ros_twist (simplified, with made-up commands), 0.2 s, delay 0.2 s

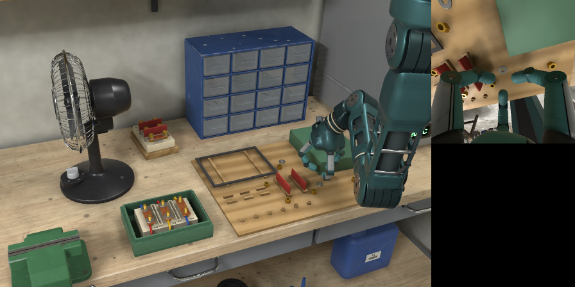R 304 -254 52, 0 1 -100, -99 -14 0, 32, tips 0 -24 136, 21 12 137, -21 12 136. Base. Camera -69 836 833, 48 -70 -53, -82 -57 2

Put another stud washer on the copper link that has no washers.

twist: {linear: {x: 0.000, y: -0.001, z: -0.003}, angular: {x: 0.00, y: 0.00, z: 0.00}}
gripper: {position: 0.032}
thumb: {thumb_x: 0.000, thumb_y: 0.000, thumb_z: 0.000}
index: {index_x: 0.000, index_y: 0.000, index_z: 0.000}
middle: {middle_x: 0.000, middle_y: 0.000, middle_z: 0.000}
cmd_vel: {linear: {x: 0.000, y: 0.000}, angular: {z: 0.00}}
